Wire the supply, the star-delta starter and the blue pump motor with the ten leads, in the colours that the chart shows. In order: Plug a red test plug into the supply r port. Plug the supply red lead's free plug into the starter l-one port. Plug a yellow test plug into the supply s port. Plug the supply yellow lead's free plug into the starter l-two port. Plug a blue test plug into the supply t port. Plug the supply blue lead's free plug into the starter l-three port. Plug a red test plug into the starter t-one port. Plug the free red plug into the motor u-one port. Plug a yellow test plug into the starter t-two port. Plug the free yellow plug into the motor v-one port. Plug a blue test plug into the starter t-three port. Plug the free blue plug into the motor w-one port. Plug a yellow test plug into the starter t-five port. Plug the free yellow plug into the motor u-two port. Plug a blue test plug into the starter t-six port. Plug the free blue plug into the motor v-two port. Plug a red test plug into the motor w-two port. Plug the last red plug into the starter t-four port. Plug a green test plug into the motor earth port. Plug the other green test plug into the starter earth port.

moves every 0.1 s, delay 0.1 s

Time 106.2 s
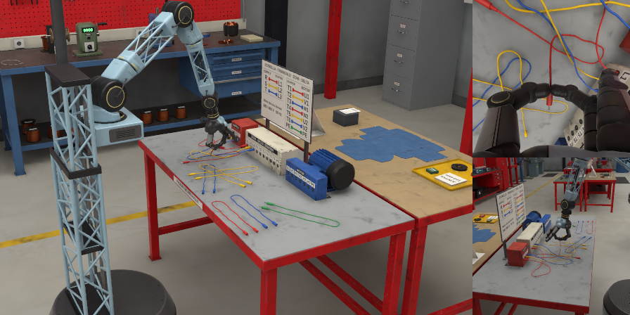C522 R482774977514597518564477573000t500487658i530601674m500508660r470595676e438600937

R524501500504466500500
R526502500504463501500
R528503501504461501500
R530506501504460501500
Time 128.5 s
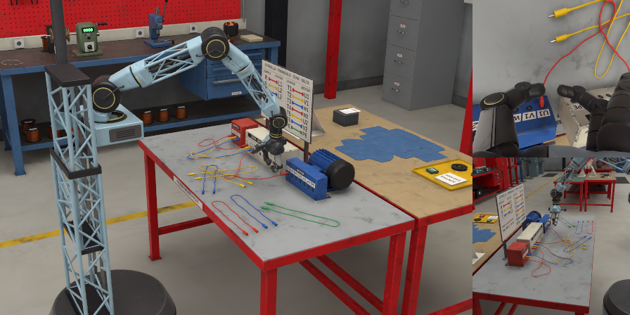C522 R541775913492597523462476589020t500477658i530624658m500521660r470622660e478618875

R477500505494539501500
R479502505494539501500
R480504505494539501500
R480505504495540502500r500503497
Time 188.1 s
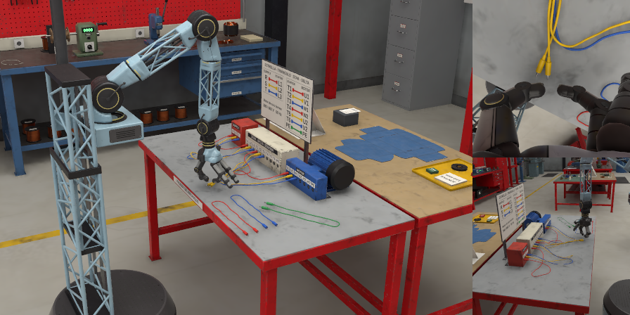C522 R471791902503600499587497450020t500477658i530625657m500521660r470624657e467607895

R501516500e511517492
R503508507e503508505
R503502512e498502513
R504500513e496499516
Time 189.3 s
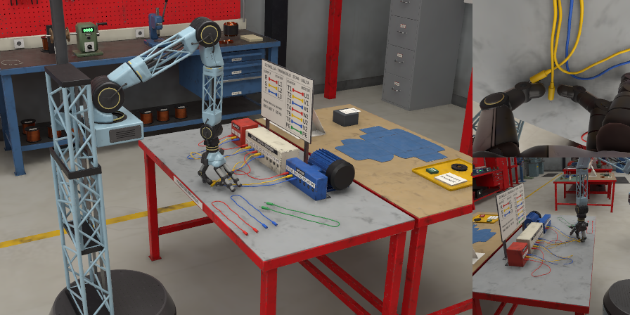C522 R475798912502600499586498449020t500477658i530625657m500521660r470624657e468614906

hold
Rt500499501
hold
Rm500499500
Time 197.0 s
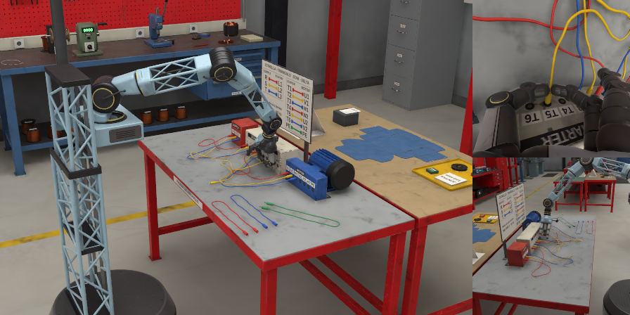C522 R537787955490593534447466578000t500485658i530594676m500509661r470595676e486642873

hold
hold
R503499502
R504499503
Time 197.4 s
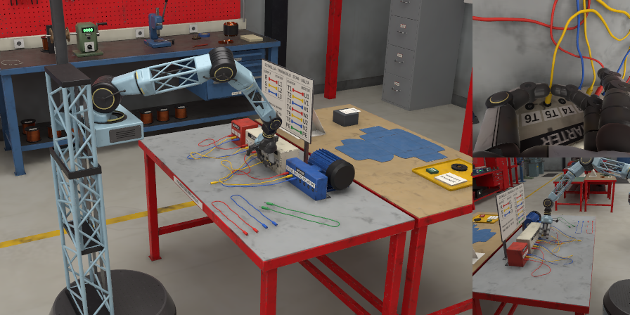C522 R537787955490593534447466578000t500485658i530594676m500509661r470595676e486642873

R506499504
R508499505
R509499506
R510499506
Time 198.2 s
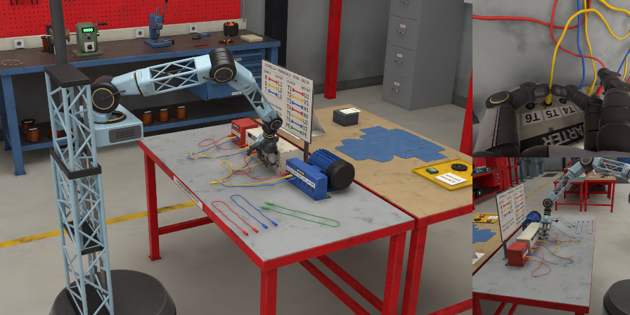C522 R537787955490593534448466578000t500486657i530594676m500509661r470595676e486643873

hold
R504499504
R503499503
R502500503
R504500503
R506500504
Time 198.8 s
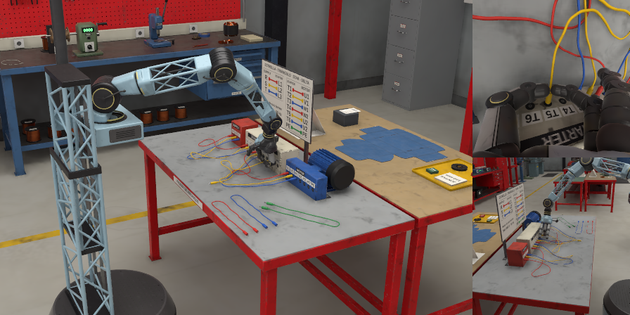C522 R537787955490593534448466578000t500486657i530594676m500509661r470595676e486643873

R508500506
R509499507
R507499505
R504498503
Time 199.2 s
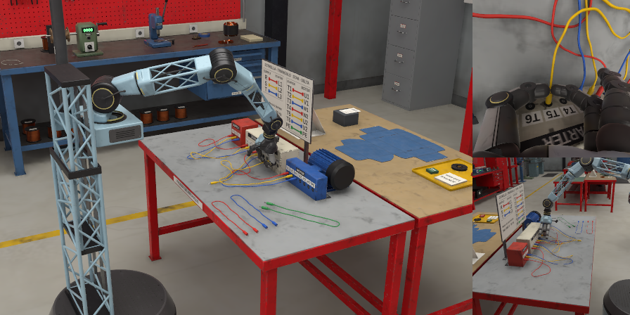C522 R538787955489593534448466578000t500486657i530594676m500509661r470595676e487644873

R501499501
R500499501
hold
hold
hold
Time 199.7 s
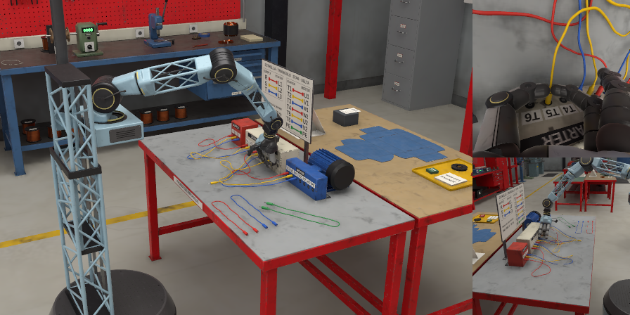C522 R538787956490593534447466578000t500486658i530594676m500509661r470595676e487643873

Ri500501500r500501500
Rt500504497i500509495m500493494r500509495
Rt500497500i500519489m500504498r500522487
Rt500492500i500522487m500511499
Rt500492500i500521486m500512500r500516489
Rt500493500i500513490r500512490
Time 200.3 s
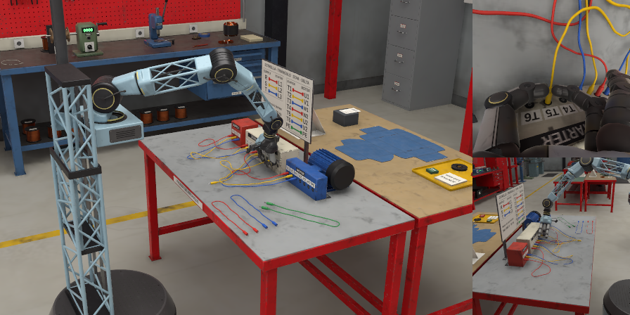C522 R538787956490593534447466578006t500483657i530611667m500512659r470612667e487643873

Rt500497501i500507494m500504501
Rt500499500
R500498499
R499491496m500499500
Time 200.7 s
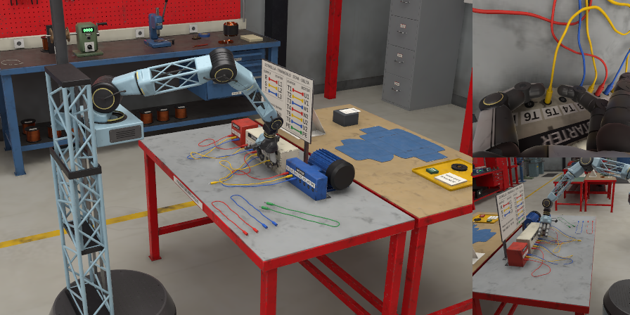C522 R538787956489593534447466578021t500477658i530624658m500521660r470624657e487643873

R497482491498501500500
R487474484493503501500
R477473480489509503500
R471481481490522503500
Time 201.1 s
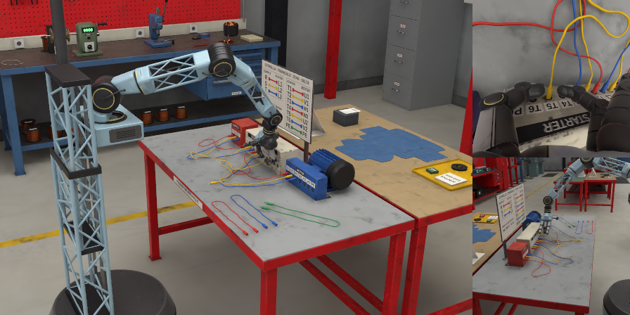C522 R536781952490595530449469580020t500477657i530625657m500520660r470624657e484635873

R469492482493535502500
R470497483495541501500
R472498484495542501500
R474498485496542502500
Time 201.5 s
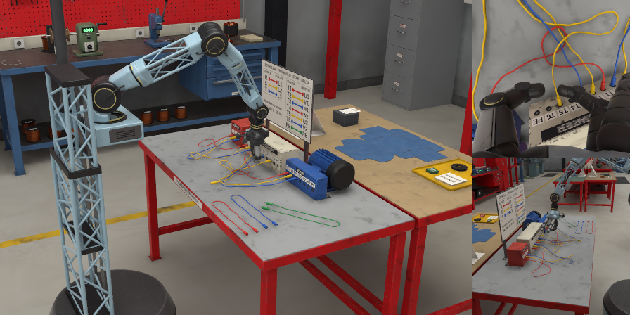C522 R522776943500598522499478598020t500477657i530625657m500520660r470624657e472611887

R475499485497542501500
R475499485497542501500
R475499487497542502500
R475500487497541503500
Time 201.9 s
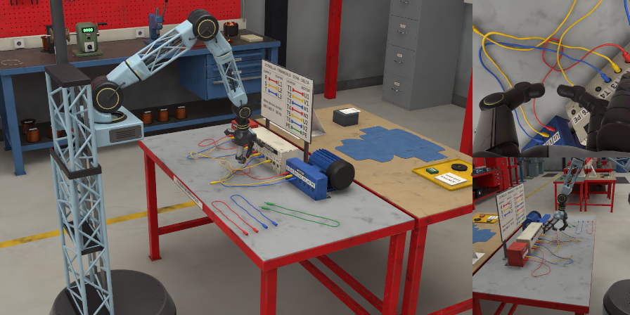C522 R513775937509598516552482584020t500477657i530625657m500520660r470624657e464604898

R476500486497541503500
R476500486497542503500
R476500487498542503500
R475501487498541503500
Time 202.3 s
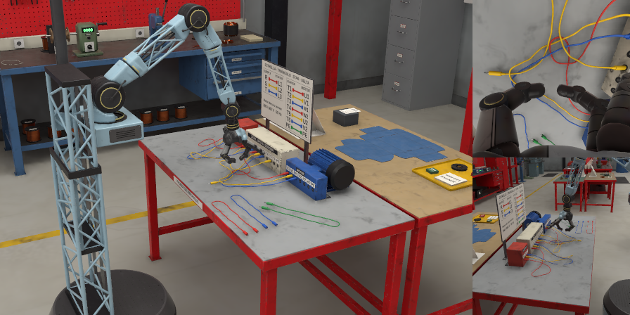C522 R501775930512599505595487529020t500477657i530625657m500520660r470624657e452599916

R476502486499541503500
R476503487500542503500
R476504487500542503500
R477505486500541503500e487505523
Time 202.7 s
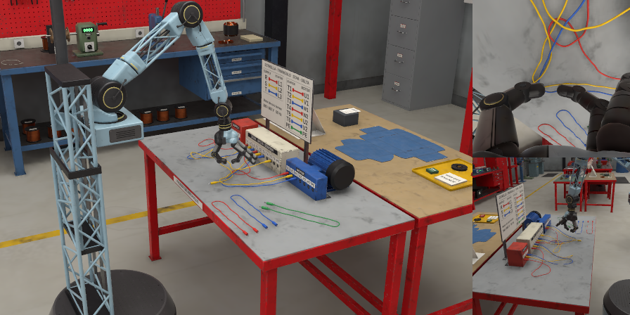C522 R492776925509600499596491475020t500477657i530625657m500520660r470624657e447598924

R478506487501541503500e491505517
R479507487501540502500
R481508488502536502500
R486507491502526501500
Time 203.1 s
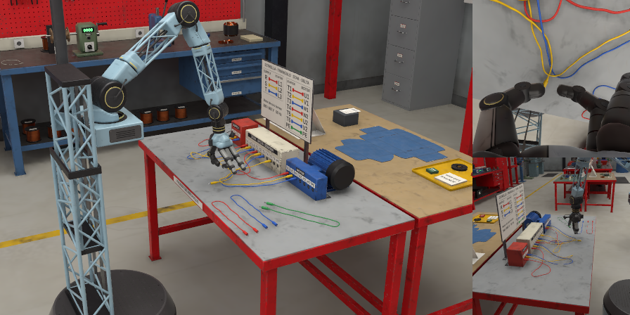C522 R483778919504600497563495423020t500477657i530625657m500520660r470624657e443600930

R492505494501516501500
R496502497500508501500
hold
hold
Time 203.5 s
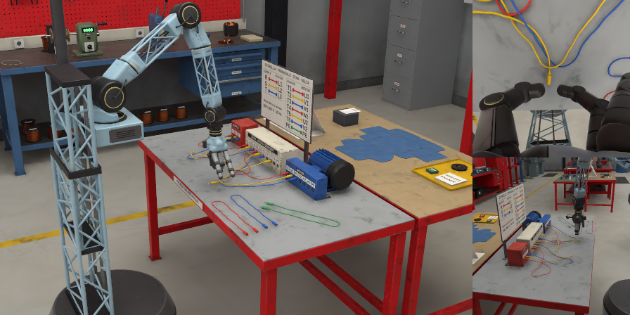C522 R478780917502600498539497408020t500477657i530625657m500520660r470624657e445601929

hold
R498507500t500498500m500503500
R496515499500500500500t500497500
R494525497500501500500
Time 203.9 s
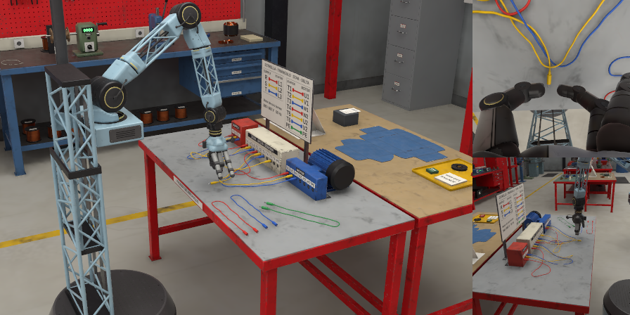C522 R478781917501600498539497408021t500477657i530625657m500521660r470624657e446601929

R493531496500502500500
R495530497
R498524499
R503515501
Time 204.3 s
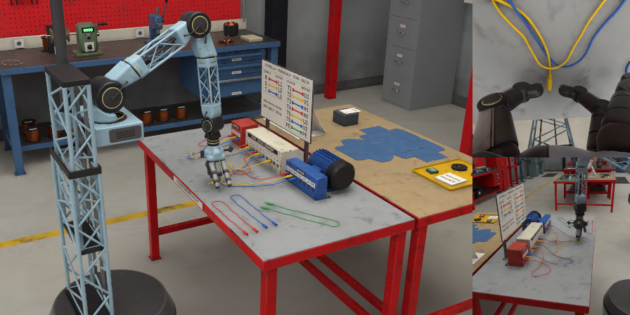C522 R475793915501600497537497407026t500474658i530625657m500523660r470624657e457610922

R508508503
R509504505
R508503504
R505502501
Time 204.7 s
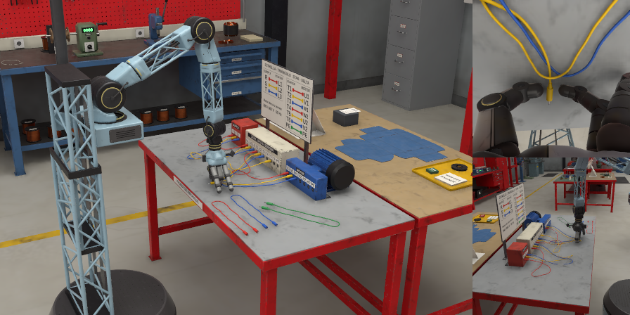C522 R478798917501600497537497407026t500474657i530625657m500523660r470624657e460615922

Rt500500501
hold
hold
Rt500504501m500497500
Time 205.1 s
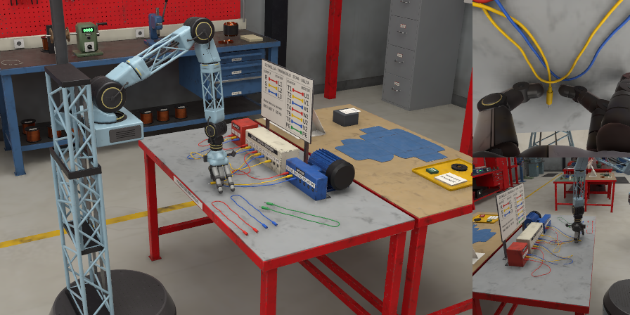C522 R479798917501600498537497407025t500475657i530625657m500523660r470624657e460615923

Rm500495500
Rt500504501
Rt500503501m500495500
Rt500503501m500495500
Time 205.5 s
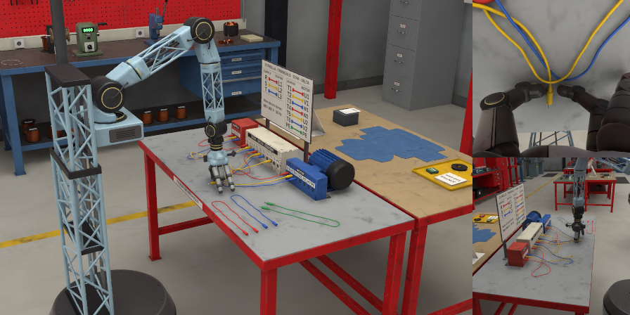C522 R479798917501600498537497407018t500478657i530625657m500519660r470624657e460615923

Rm500495500
Rt500503500m500495500
Rt500503500m500495500
Rt500504500m500495500
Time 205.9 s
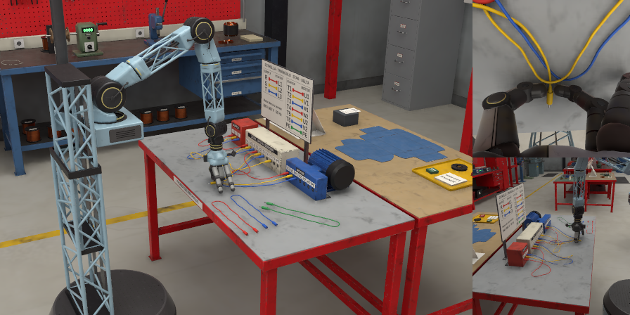C522 R479798917501600498537497407009t500481657i530625657m500514660r470624657e460615923

Rm500495500
Rt500504501m500496500
Rt500500499i500499500m500498499r500500501
Rt500503498i500497503m500493495r500497503
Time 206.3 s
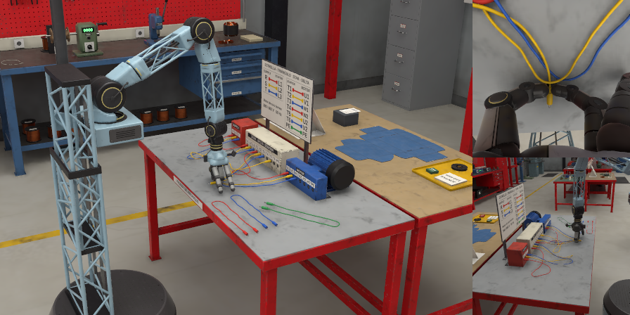C522 R479798917501600498537497407002t500484657i530625657m500509660r470624657e460615923

Rt500505496i500493506m500488492r500493506
R500498500t500507497i500493506m500487493r500493506
R500493500i500491508r500492506
R500485500t500505498i500493505m500492496r500492506
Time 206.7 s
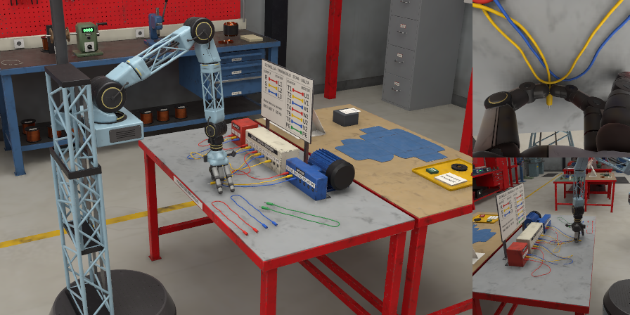C522 R479798917501600497537497407000t500485657i530618663m500507659r470619661e460615923

R500477499t500503499i500497502m500496498r500492506
R499476500r500492505
R499482500i500501499m500496498r500497502
R500490500r500501499
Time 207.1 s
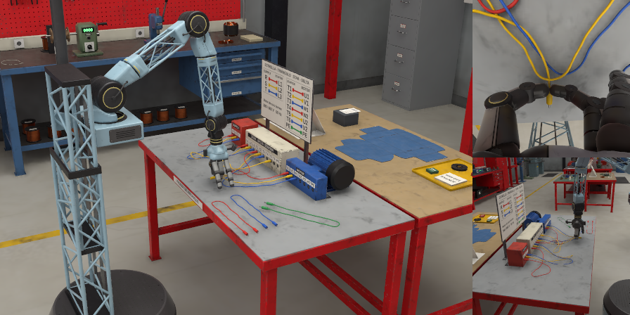C522 R479790917501600498537497407000t500484657i530612668m500507659r470610668e453608926

hold
Rt500504498i500499500m500494497r500501499
Ri500497501r500499501
Rt500505498i500496502m500493496r500497502
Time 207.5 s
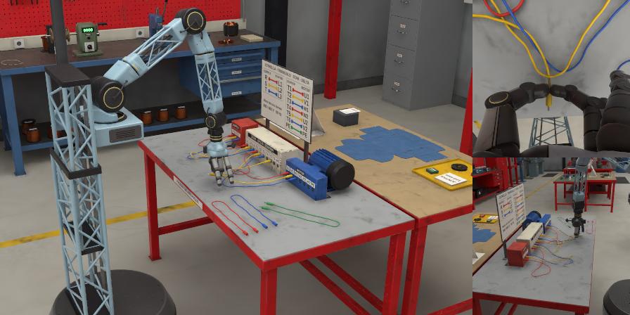C522 R479787917501600497537497407000t500485657i530612667m500507659r470611668e450606928

R502497496500498500500i500496503m500492496r500496502
R505491489500494500500t500506497i500496503m500491495r500496502
R511483479500488500500i500495503m500490494r500496502
R518475468500480500500t500507497i500495503m500489494r500496502
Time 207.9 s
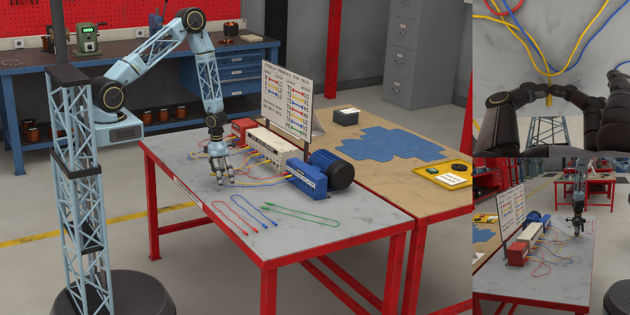C522 R480786915502600497541497409000t500485657i530607670m500507660r470606670e451605926

R525473464499471499500t500507496i500495503m500489493r500495503
R529478467498463499500t500508496i500495502m500488493r500495503
R532486475498459498500i500495502m500487492r500495503
R533492482498459497500i500495502r500495503
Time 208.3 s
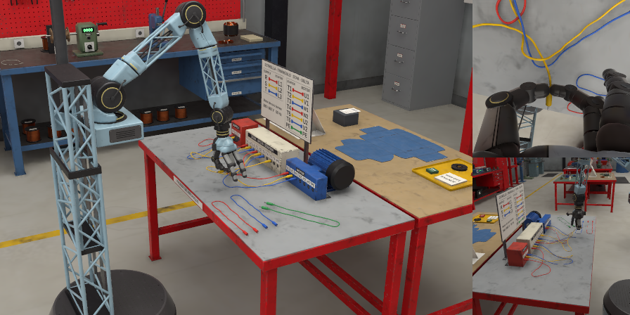C522 R490776901504600497574495433000t500486658i530601673m500507660r470601673e452597913

R532497486499459496500
R531499489500459495500
R530501490500460495500i500498501r500498501
R530501492501461495500
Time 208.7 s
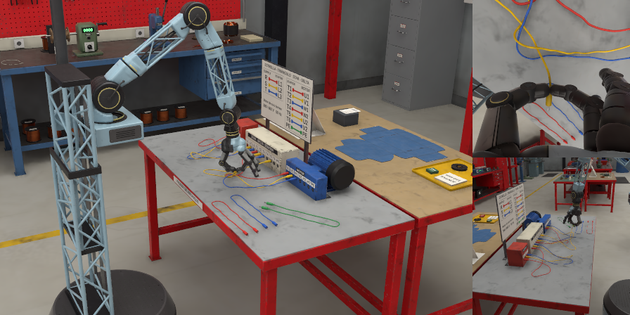C522 R504774895511599500599489490000t500486658i530597675m500507660r470597676e459595896

R529501493502462496500
R529501492503464496500
R528501491503465497500
R528501492504464497500e513515442
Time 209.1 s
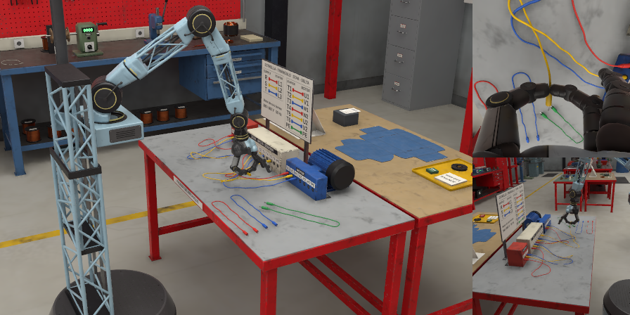C522 R517774891514599509588483545000t500486658i530596676m500507660r470596676e466598876

R528501493504464498500
R529502492505464498500
R531502492505462498500
R532502491506461499500
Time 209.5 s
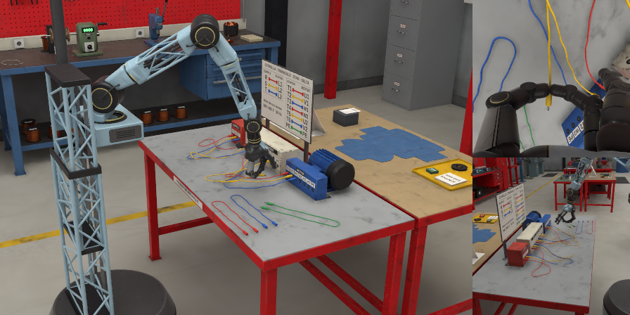C522 R529775888509598520551478583000t500486658i530595676m500507660r470596676e471606853

R534503492506460500500
R535505494505460501500
R536508496505461501500
R536514501504466501500
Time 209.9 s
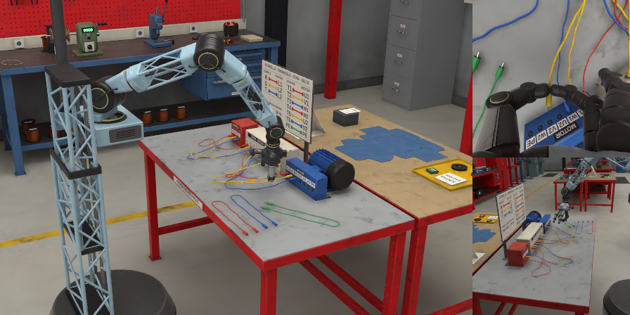C522 R543775885494596529495471596000t500486658i530595676m500507660r470596676e477624833

R535521508503475501500
R533525514502483501500
R527521514501491500500
R518513511
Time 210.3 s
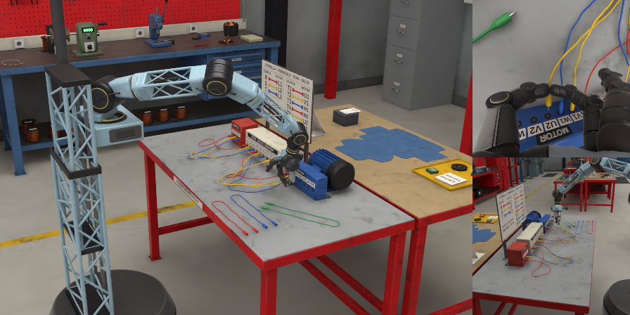C522 R558783887480594528458466584000t500486658i530595676m500507660r470596676e485649835

R509505505
hold
hold
hold
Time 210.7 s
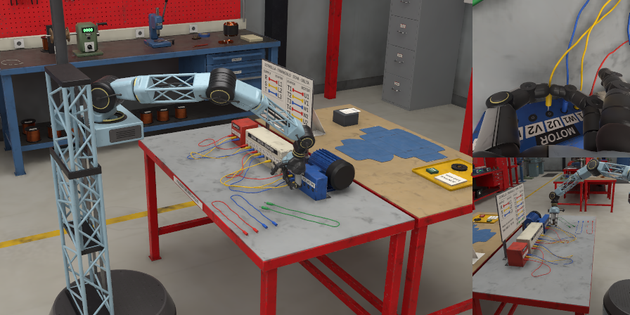C522 R563787889480594528456466583000t500486658i530595676m500506660r470596676e487656840

hold
hold
R500499501
hold
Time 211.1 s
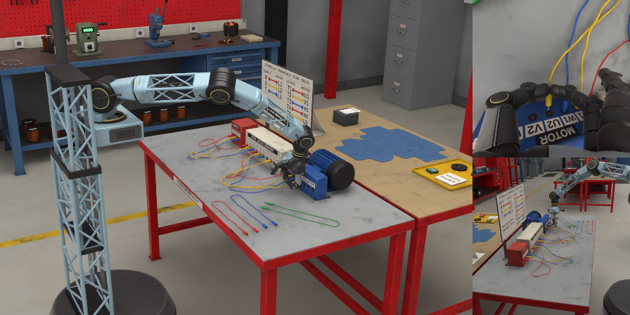C522 R563787889480594528456466583000t500486658i530595676m500506660r470596676e487656840

R500500501500499500500
hold
hold
hold
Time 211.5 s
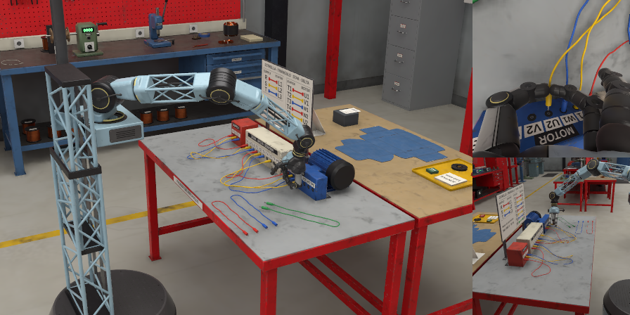C522 R563787890480594528455466583000t500486658i530595676m500506660r470596676e487656840

R501499501
R502500503
R504501504
R505502503
R505502503
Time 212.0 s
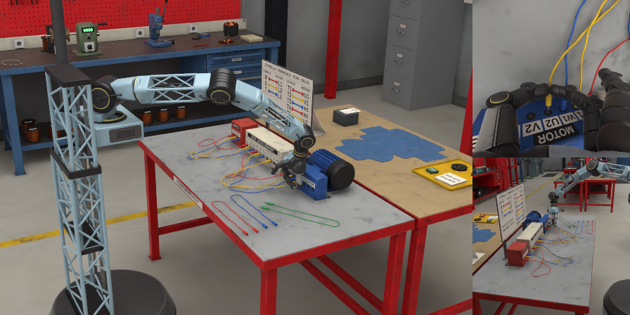C522 R564787891480594528455466583000t500486658i530595676m500506660r470596676e487657841

R504502503
R504502503
R504502503
R503501503
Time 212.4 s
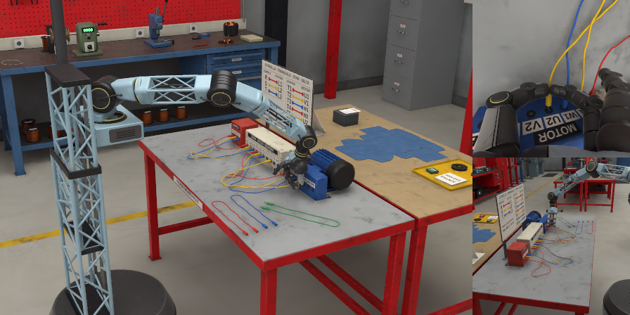C522 R566788892480594528455466583000t500485658i530595676m500506660r470596676e488659843

R503498502502499496500
R503495501504497493500
R503493500505496491500
R503494502505497492500
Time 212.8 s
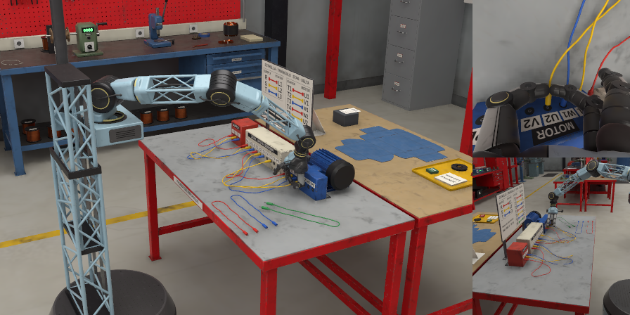C522 R567787892485594531451466580000t500485658i530595676m500506660r470596676e487658841

R503495502503498495500
R503497501t500510494i500499501m500486492r500499500
hold
hold
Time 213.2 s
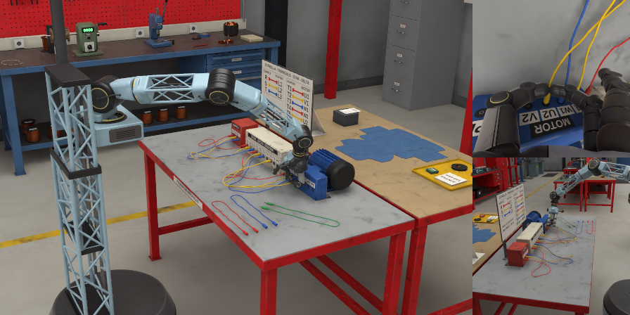C522 R567786893489594534447466578000t500485659i530595676m500506660r470595676e486656837

hold
R503499501
R505499502
R506498503
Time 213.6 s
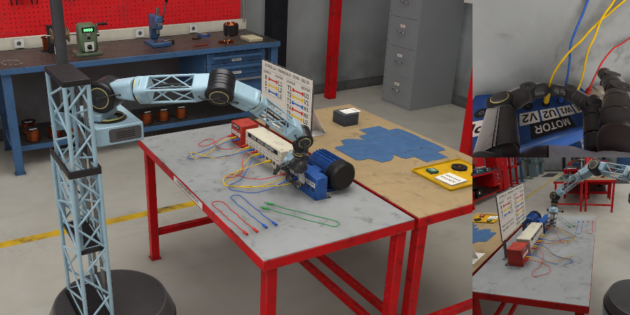C522 R567786893489593534447466578000t500485659i530595677m500506660r470595676e486656837

R508498503
R509498504
R508499504
R506498503
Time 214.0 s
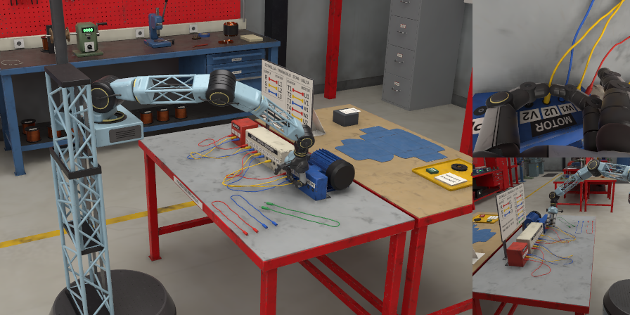C522 R569786893489593534447466578000t500485659i530595677m500506660r470595676e487657838

R504498502
R502498501
R501499501
hold
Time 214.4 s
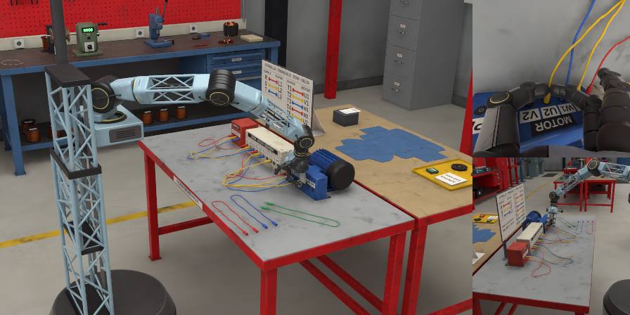C522 R569786893489594534447466578000t500485659i530595677m500506660r470595676e486657838

hold
R500500500500500500500
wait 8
Rt500506495i500508496m500493494r500508496
Rt500498498i500517491m500505498r500520489
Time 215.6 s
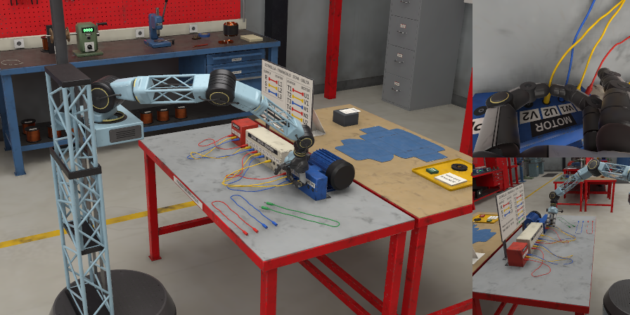C522 R569786893489594534447466578000t500485659i530595677m500506660r470595676e486657838

Rt500493500i500528482m500513500r500519489
Rt500492501m500515501r500520487
Rt500492500i500512491m500511501r500514489
Rt500496499i500505495
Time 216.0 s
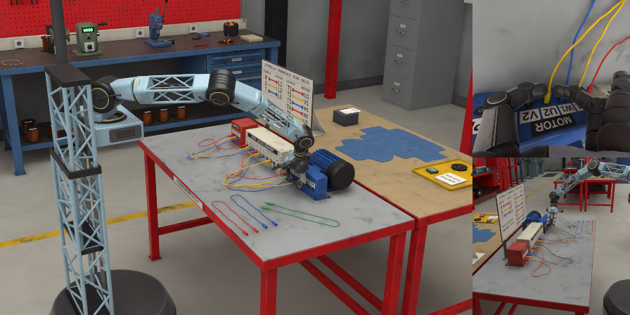C522 R569786893489594534447466578013t500480659i530620662m500516660r470615665e486657838

Rt500499499m500501500
R500499499i500502498
R500492497
R500484493500501500500
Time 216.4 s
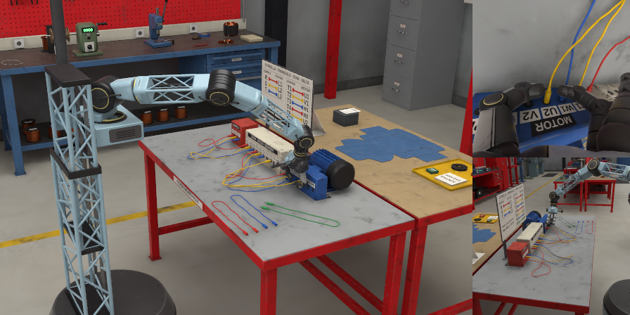C522 R569786893489594534447466578021t500477658i530624657m500521660r470624657e486657838

R496479481499508499500
R490480468497517499500
R485486457496528500500
R481494451495535500500
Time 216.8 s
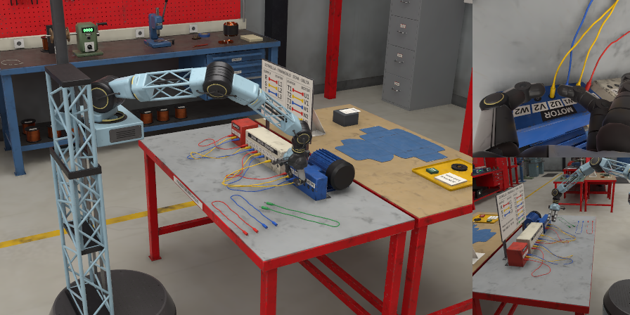C522 R567779885495594533457468585021t500477658i530625657m500521660r470624657e483645832

R479498448494538501500
R479498448493538502500
R479498449493538503500
R480498449494538504500
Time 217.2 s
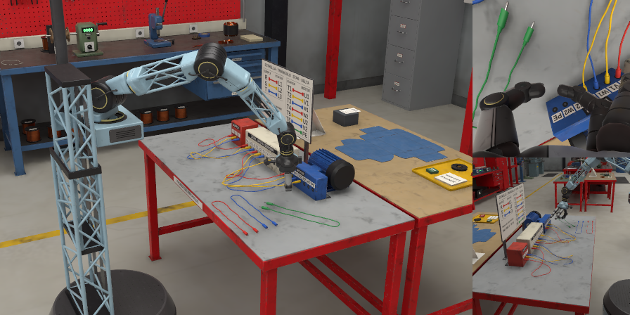C522 R559777863509597523509476597021t500477658i530625657m500521660r470624657e476626828

R480498448495538505500
R480499448495538506500
R481501449496538507500
R482501450496538507500
